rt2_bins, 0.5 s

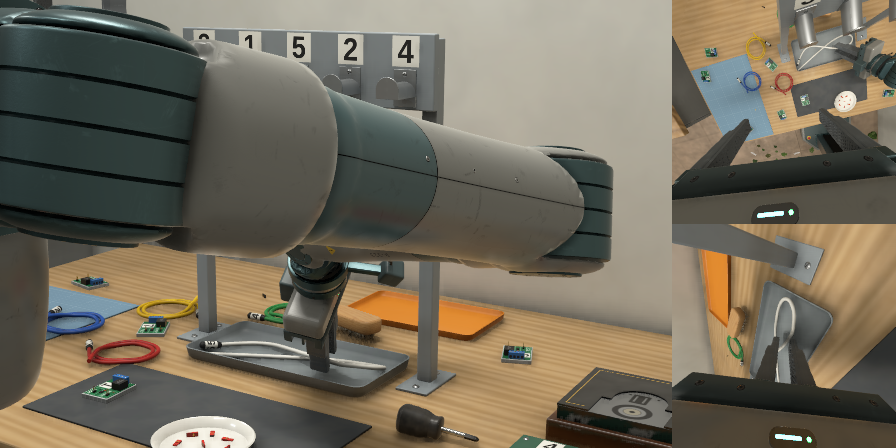R 700 132 32, 49 38 -78, -77 -24 -60, 18. L 545 399 404, 0 0 -100, 0 -100 0, 128. Camera -259 -672 487, 75 62 -22, 63 -77 0

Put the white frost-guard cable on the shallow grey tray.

0 95 107 169 128 128 130 150 128 128 128 128 128 128 0
